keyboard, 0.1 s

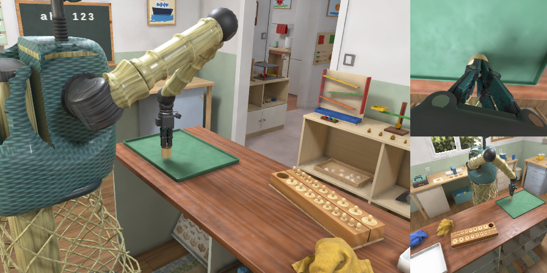R -167 623 1523, 0 100 0, 43 0 -90, 6. Base. Camera 727, 1 36 93, 100 -3 0

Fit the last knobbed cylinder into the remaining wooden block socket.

> d16 r12 s7 x6
